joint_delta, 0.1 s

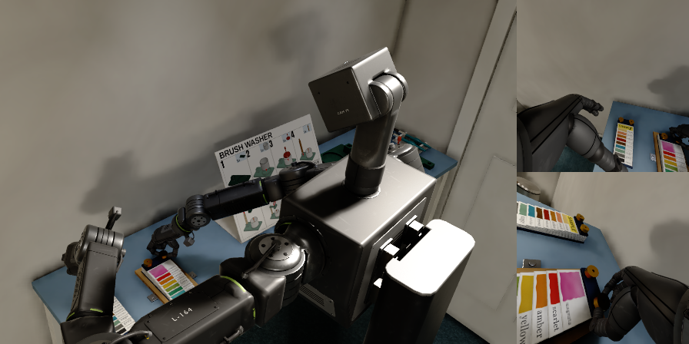R joints 55 7 -86 48 51 -30 18, 600 14 43, 0 0 -100, 82 58 0, 11, tips 14 23 92, 15 55 92, 5 37 59, -8 35 51, -18 34 46. L joints 91 90 -99 129 -118 48 -85, 461 303 331, 17 -56 -81, -84 -51 18, 81, tips 12 11 103, 20 -89 104, 5 -90 106, -8 -34 55, -18 -33 50. Torso joints 864. Base. Camera -281 721 1157, 51 -64 -58, -74 -66 8

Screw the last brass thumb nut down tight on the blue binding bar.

R500499500499499500501504t502498499i499503500m500500500r500500499l500500499 Lt500499500i500500500m500500500r500500500l500500500 B500500500
